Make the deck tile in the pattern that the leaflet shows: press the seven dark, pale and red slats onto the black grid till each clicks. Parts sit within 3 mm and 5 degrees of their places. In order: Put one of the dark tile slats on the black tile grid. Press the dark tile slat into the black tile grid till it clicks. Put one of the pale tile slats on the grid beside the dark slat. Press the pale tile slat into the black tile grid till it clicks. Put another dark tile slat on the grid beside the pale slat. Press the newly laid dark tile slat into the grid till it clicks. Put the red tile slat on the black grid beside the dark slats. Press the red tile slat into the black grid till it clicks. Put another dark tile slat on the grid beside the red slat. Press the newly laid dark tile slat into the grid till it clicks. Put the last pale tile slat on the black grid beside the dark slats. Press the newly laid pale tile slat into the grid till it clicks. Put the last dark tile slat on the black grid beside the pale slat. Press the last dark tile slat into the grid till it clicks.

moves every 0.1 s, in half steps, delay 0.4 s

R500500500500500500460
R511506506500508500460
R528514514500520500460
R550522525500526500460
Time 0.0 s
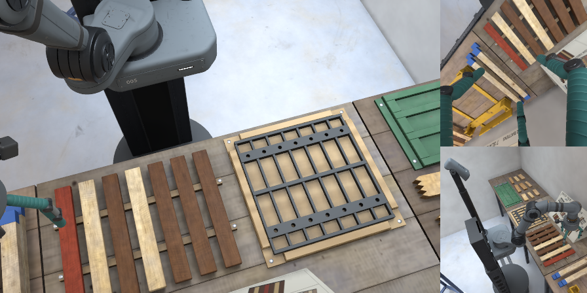C561 R418658298500600500596500530128e426583357

R568532535500528500460
R582538540500528500460
R587540543500528500460
R587540543500528500500
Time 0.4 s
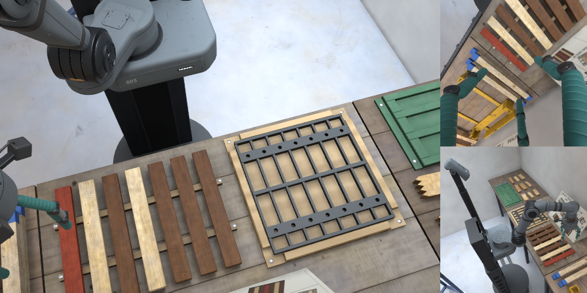C561 R422660300500600500598500520114e428582358

R585540542500528500500
R585540544500528498500
R587540545500528498500
R587540543500528498500
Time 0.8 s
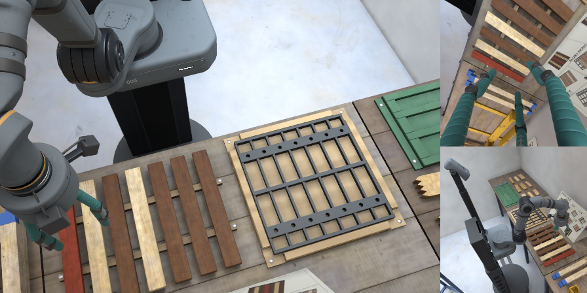C561 R439669309500600500600500499078e437579365

R587540543500528498500
R587542543500528498500
R587540545500528500500
R585540544500528500500
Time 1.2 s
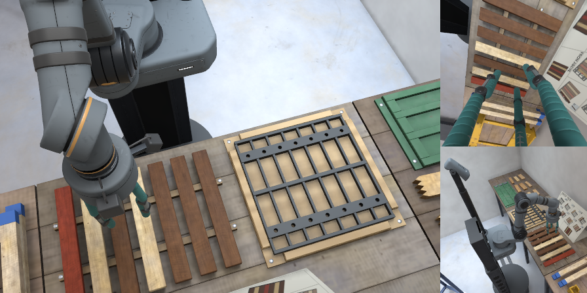C561 R458678318500600500598500478061e446578370

R587542543500528498500
R581546542500530498500
R576552538500530498500
R559556529500528498500
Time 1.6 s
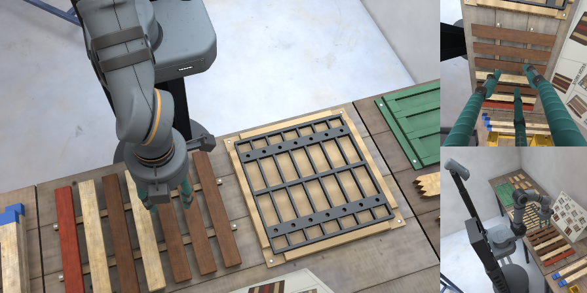C561 R477687328499600500591501458061e457578372

R539558518500526498500
R516550510500518498500
R505536503
R500522500498502500500
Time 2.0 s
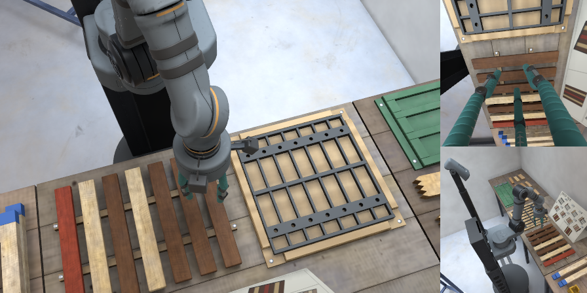C561 R494698336499600500579501439061e471579370

hold
hold
hold
R500502500
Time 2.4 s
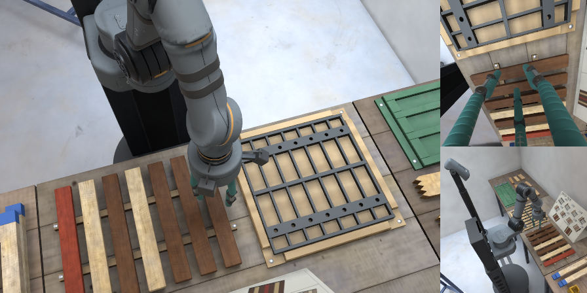C561 R498708338500600501572500431061e480583363

R504518493
R509534488502498500500
R506540489
R503536495500498498500
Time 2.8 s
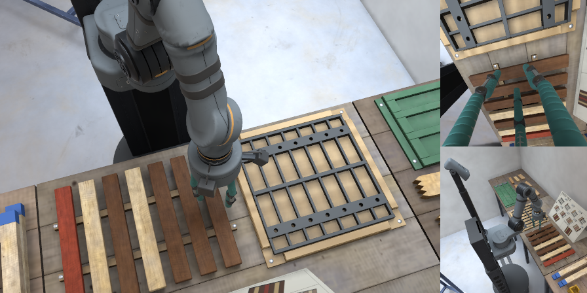C561 R498708338500600500572500431061e481583363

R500528500
R500520502
R500512500
hold
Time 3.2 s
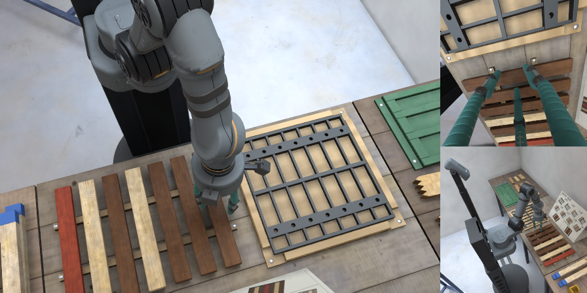C561 R499715336500600501573501432061e484587357

hold
R500498500500500500483
R500500500
hold
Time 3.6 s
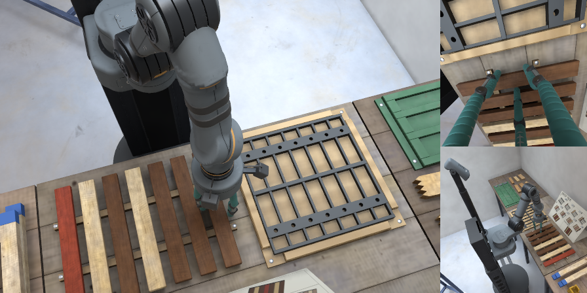C561 R499719336500600501573500432061e487590353

hold
hold
hold
hold
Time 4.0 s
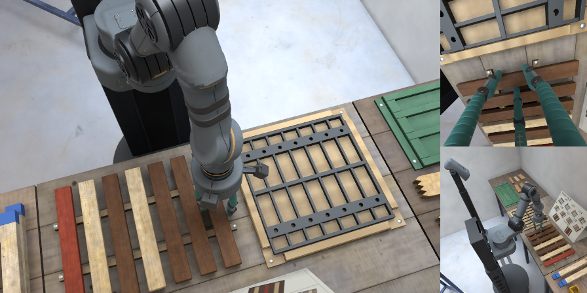C561 R499719336500600501573500432056e487590353

hold
hold
hold
R504478503
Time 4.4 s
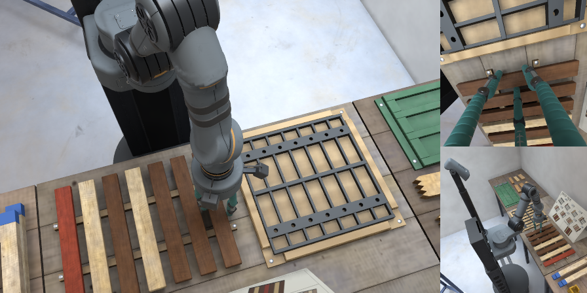C561 R499719336500600501573500432054e487590353

R513456505
R540446513
R571450521
R594470528
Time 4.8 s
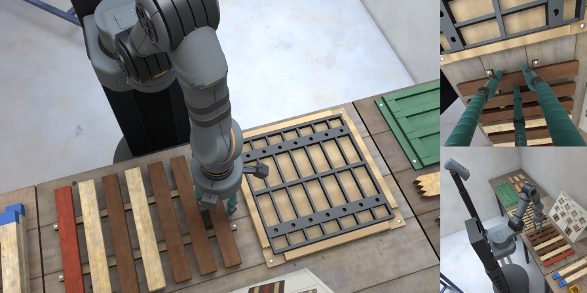C561 R499718336500600501573500432054e487590353

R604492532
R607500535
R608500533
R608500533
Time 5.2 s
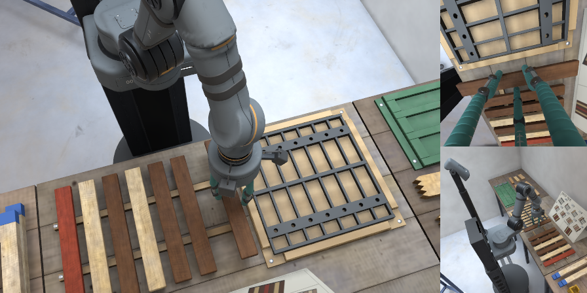C561 R510708339500600501573500432054e487585363

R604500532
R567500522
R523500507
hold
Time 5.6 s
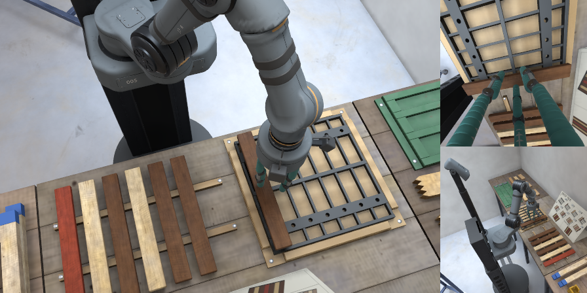C561 R533707347499600501573501432044e501587369

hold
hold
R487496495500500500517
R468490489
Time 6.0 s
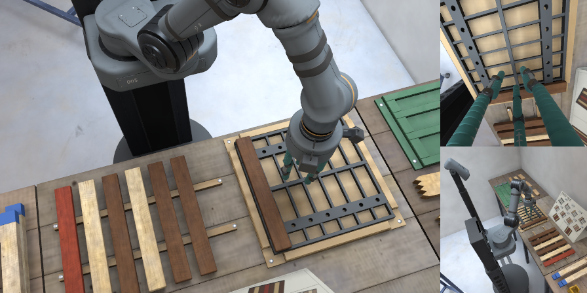C561 R544707350500600501573501432044e511591372

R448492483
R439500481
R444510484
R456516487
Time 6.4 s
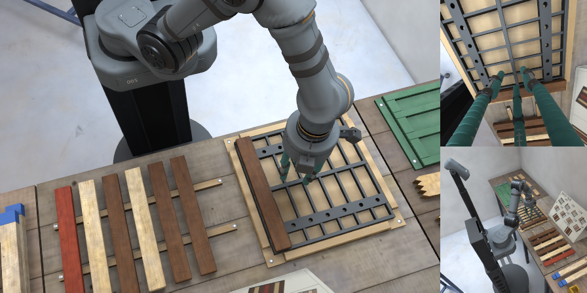C561 R541706349500600501573500432050e508589372

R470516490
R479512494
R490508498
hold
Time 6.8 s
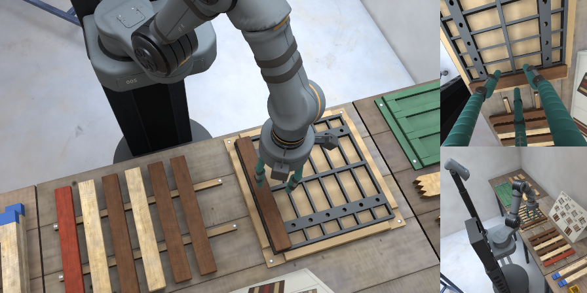C561 R530708346501600501573500432061e502587369

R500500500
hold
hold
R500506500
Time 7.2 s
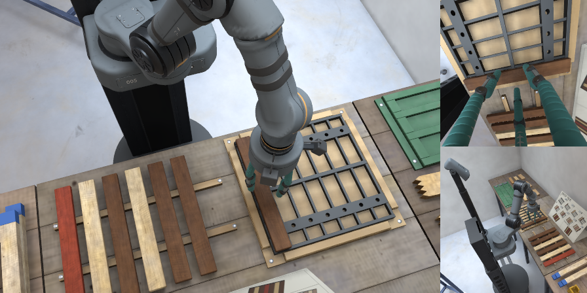C561 R527710345500600501573500432061e500588367

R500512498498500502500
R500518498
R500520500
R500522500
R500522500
